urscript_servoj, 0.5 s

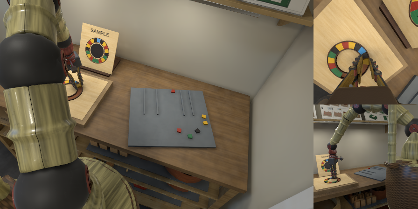R joints -47 47 27 68 -8 36 -10, 521 490 942, 8 -3 -100, 89 -45 9, 21. Torso joints 415. Base. Camera -10 -185 1768, 60 24 -76, 49 -86 11
servoj([-0.8180, 0.8150, 0.4692, 1.1920, -0.1441, 0.6317, -0.1739])
rq_move(214)
set_torso([0.415])
set_base([0.000, 0.000, 0.0000])

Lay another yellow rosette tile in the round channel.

servoj([-0.7817, 0.8381, 0.4496, 1.1715, 0.0064, 0.6695, -0.3546])
rq_move(224)
set_base([0.000, 0.000, 0.0006])
